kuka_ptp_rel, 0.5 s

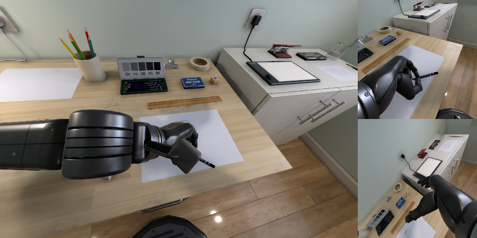R joints 49 121 27 102 -69 86 -72, 447 -386 386, 63 51 -59, 45 -86 -26, 96, tips 15 -12 123, 21 106 124, 4 106 125, -13 107 122, -28 104 102. L joints 106 21 -72 129 65 -68 82, 386 -115 37, -31 -41 -86, -80 60 0, 0, tips 17 -35 107, 19 -53 108, 6 -44 67, -9 -41 60, -21 -40 54. Torso joints 51. Camera 286 -25 340, 58 -22 -79, -23 -97 10

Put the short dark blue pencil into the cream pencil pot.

R: PTP_REL {A1 -0.07, A2 -0.13, A3 -0.13, A4 0.27, A5 -0.13, A6 -0.11, A7 0.14}
L: PTP_REL {A1 -0.04, A2 4.57, A3 0.01, A4 0.86, A5 -4.42, A6 5.53, A7 -9.06}
L: GRIP(0.3)
SET_torso({t1 1.1})
